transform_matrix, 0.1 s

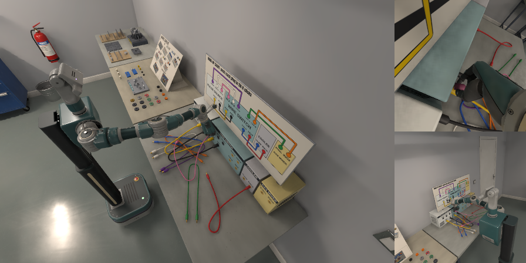R 760 -236 977, 28 18 -94, 0 -98 -19, 6, tips 10 32 124, 16 60 126, 6 46 63, -10 43 55, -22 42 51. Base. Camera 260 -931 1979, 31 57 -76, 88 -47 1
matrix: 0.961 0.000 0.276 0.760 -0.053 -0.982 0.182 -0.236 0.271 -0.190 -0.944 0.977; gripper: 0.006; thumb: 0.010 0.032 0.124; index: 0.016 0.060 0.126; middle: 0.006 0.046 0.063; ring: -0.010 0.043 0.055; little: -0.022 0.042 0.051
base: 0.000 0.000 0.000

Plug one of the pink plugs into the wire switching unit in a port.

matrix: 0.952 -0.095 0.291 0.763 -0.145 -0.977 0.156 -0.230 0.270 -0.190 -0.944 0.977; gripper: 0.000; thumb: 0.018 0.063 0.112; index: 0.022 0.028 0.110; ring: -0.011 0.043 0.055
